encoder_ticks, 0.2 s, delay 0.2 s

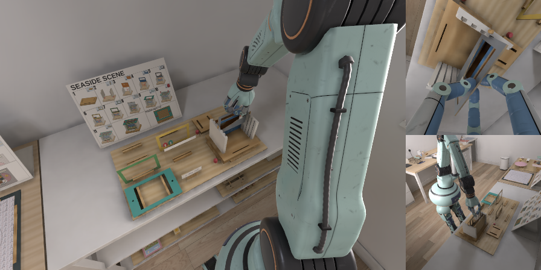R joints 27 22 111 11 33 -36, 448 -212 199, 18 -2 -98, 98 0 18, 9, tips 0 -4 145, 14 9 147, -14 9 147. Torso joints 311. Base. Head -30 52. Camera 34 173 756, 53 -30 -79, -50 -87 0
2356,2300,3312,2177,2422,1642,9,0,-4,145,14,9,147,-14,9,147,311,0,0,2048,1710,2644

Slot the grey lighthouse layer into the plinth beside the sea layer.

2354,2360,3325,2205,2351,1611,0,0,11,135,9,-4,142,-9,-4,142,311,0,0,2048,1710,2644
